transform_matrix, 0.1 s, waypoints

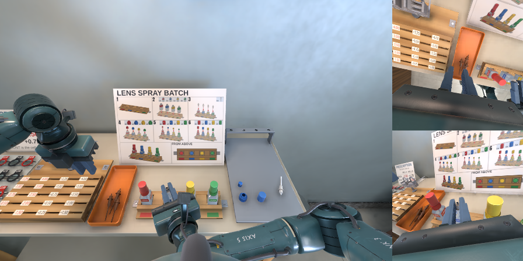R 396 86 897, 89 39 -26, 40 -92 0, 10. L 417 308 962, 11 0 -99, 2 -100 0, 20. Base. Head 0 40. Camera 114 0 1361, 76 0 -64, 0 -100 0
right matrix: 0.232 0.402 0.886 0.396 0.106 -0.916 0.388 0.086 0.967 0.004 -0.255 0.897; gripper: 0.010
left matrix: 0.994 0.019 0.107 0.417 0.018 -1.000 0.005 0.308 0.107 -0.003 -0.994 0.962; gripper: 0.020
base: 0.000 0.000 0.000
head: 0.001 0.700

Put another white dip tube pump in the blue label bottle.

right matrix: 0.235 0.402 0.885 0.397 0.109 -0.916 0.387 0.086 0.966 0.005 -0.259 0.897; gripper: 0.000
left matrix: 0.994 0.019 0.111 0.417 0.019 -1.000 0.004 0.308 0.112 -0.002 -0.994 0.962
head: -0.016 0.698
